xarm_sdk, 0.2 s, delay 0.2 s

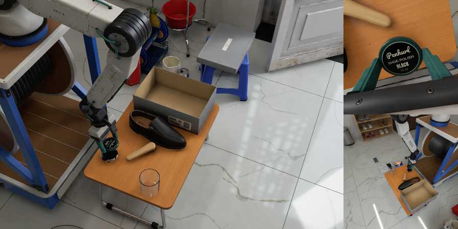R 529 -36 367, 20 -1 -98, -9 -100 -1, 74. Camera 1187 -877 1749, -27 60 -76, 91 42 1
arm.set_servo_cartesian([529.2, -35.8, 366.9, -179.3, -11.5, -5.0])
arm.set_gripper_position(571)

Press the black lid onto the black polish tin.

arm.set_servo_cartesian([522.2, -38.2, 366.8, -179.2, -11.9, -5.1])
arm.set_gripper_position(495)
